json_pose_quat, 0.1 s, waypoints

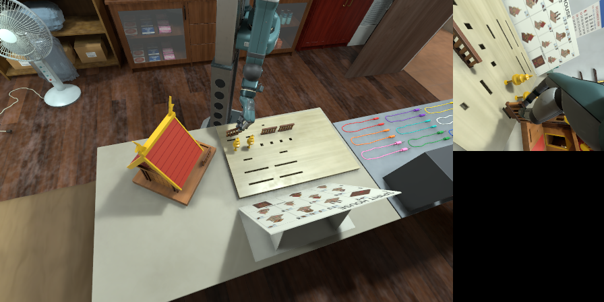R 79 -513 900, -33 -19 -92, 50 -87 0, 0, tips 15 35 124, 17 53 125, 7 43 72. Base. Camera 107 -1094 1588, -6 54 -84, 97 23 8
{"arm": {"position": [0.079, -0.513, 0.900], "rotation": [0.049, 0.948, 0.252, -0.188], "gripper": 0.000, "thumb": [0.015, 0.035, 0.124], "index": [0.017, 0.053, 0.125], "middle": [0.007, 0.043, 0.072]}, "base": [0.000, 0.000, 0.000]}

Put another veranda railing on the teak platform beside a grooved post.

{"arm": {"position": [0.104, -0.487, 0.919], "rotation": [0.048, 0.948, 0.251, -0.187], "thumb": [0.016, 0.042, 0.121], "index": [0.018, 0.045, 0.123], "middle": [0.007, 0.043, 0.069]}}
